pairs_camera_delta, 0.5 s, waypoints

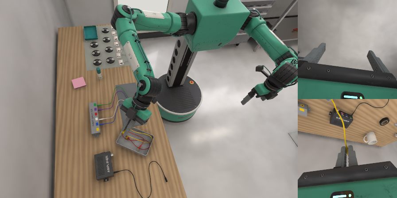R -93 124 688, -46 82 36, 79 56 -26, 6. L 529 6 848, -9 52 85, 96 -17 21, 110. Camera 934, 9 -52 -85

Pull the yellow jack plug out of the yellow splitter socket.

R: position x=+22 y=+95 z=+103 rotation rx=+11.1 ry=-5.1 rz=-18.1 grip=-6 | L: position x=+0 y=+0 z=+0
